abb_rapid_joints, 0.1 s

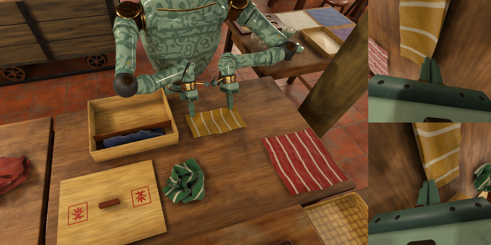R joints 83 18 -110 128 71 -120 67, 397 -45 20, 58 -1 -82, 82 0 58, 2. L joints 70 44 -98 139 55 -112 43, 401 150 21, 57 -1 -82, -82 0 -57, 2. Torso joints 270. Base. Camera 1003 -285 813, -57 19 -80, 28 96 3
T_ROB_R: MoveAbsJ [82.9,17.7,-109.5,127.6,70.9,-120.5,66.5], vmax, fine, tool0;
T_ROB_R: g_MoveTo 2.2;
T_ROB_L: MoveAbsJ [70.0,44.3,-98.1,138.6,55.5,-111.7,43.4], vmax, fine, tool0;
T_ROB_L: g_MoveTo 2.3;
Set_torso [269.6];
Set_base [0.0,0.0,0.0];

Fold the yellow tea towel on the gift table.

T_ROB_R: MoveAbsJ [82.6,17.8,-109.8,127.8,70.3,-120.8,67.0], vmax, fine, tool0;
T_ROB_R: g_MoveTo 1.0;
T_ROB_L: MoveAbsJ [69.8,44.1,-98.3,138.6,54.9,-112.0,43.6], vmax, fine, tool0;
T_ROB_L: g_MoveTo 3.8;
